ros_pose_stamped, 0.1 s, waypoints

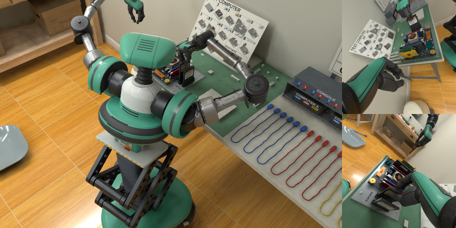R 429 6 984, 2 4 -100, 26 96 4, 2, tips 15 37 124, 24 54 125, 7 54 125, -10 42 56, -22 42 51. L 544 403 1023, 0 1 -100, -26 97 1, 6, tips 15 -37 125, 23 -57 126, 6 -57 125, -10 -40 66, -21 -39 60. Base. Camera -629 -651 1964, 55 39 -74, 57 -82 -1
right_pose: {position: {x: 0.4287, y: 0.0063, z: 0.9836}, orientation: {x: 0.131, y: 0.991, z: 0.019, w: 0.008}}
right_gripper: {position: 0.0019}
right_thumb: {thumb_x: 0.0151, thumb_y: 0.0370, thumb_z: 0.1240}
right_index: {index_x: 0.0237, index_y: 0.0537, index_z: 0.1252}
right_middle: {middle_x: 0.0071, middle_y: 0.0541, middle_z: 0.1250}
right_ring: {ring_x: -0.0104, ring_y: 0.0420, ring_z: 0.0564}
right_little: {little_x: -0.0218, little_y: 0.0415, little_z: 0.0511}
left_pose: {position: {x: 0.5435, y: 0.4030, z: 1.0228}, orientation: {x: -0.130, y: 0.991, z: 0.003, w: 0.001}}
left_gripper: {position: 0.0055}
left_thumb: {thumb_x: 0.0151, thumb_y: -0.0366, thumb_z: 0.1248}
left_index: {index_x: 0.0234, index_y: -0.0571, index_z: 0.1256}
left_middle: {middle_x: 0.0064, middle_y: -0.0571, middle_z: 0.1252}
left_ring: {ring_x: -0.0100, ring_y: -0.0398, ring_z: 0.0660}
left_little: {little_x: -0.0211, little_y: -0.0387, little_z: 0.0597}
base: {forward: 0.0000, left: 0.0000, turn_left: 0.000}

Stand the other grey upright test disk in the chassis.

right_pose: {position: {x: 0.4290, y: 0.0041, z: 0.9760}, orientation: {x: 0.130, y: 0.991, z: 0.017, w: 0.004}}
right_gripper: {position: 0.0007}
right_thumb: {thumb_x: 0.0169, thumb_y: 0.0540, thumb_z: 0.1169}
right_index: {index_x: 0.0219, index_y: 0.0452, index_z: 0.1217}
right_middle: {middle_x: 0.0054, middle_y: 0.0465, middle_z: 0.1206}
right_ring: {ring_x: -0.0097, ring_y: 0.0412, ring_z: 0.0573}
right_little: {little_x: -0.0206, little_y: 0.0397, little_z: 0.0526}
left_pose: {position: {x: 0.5427, y: 0.4030, z: 1.0229}, orientation: {x: -0.130, y: 0.991, z: 0.003, w: 0.001}}
left_gripper: {position: 0.0064}
left_thumb: {thumb_x: 0.0152, thumb_y: -0.0365, thumb_z: 0.1248}
left_middle: {middle_x: 0.0064, middle_y: -0.0577, middle_z: 0.1259}
left_ring: {ring_x: -0.0100, ring_y: -0.0397, ring_z: 0.0657}
left_little: {little_x: -0.0209, little_y: -0.0387, little_z: 0.0598}
base: {forward: 0.0003, left: -0.0002, turn_left: 0.001}
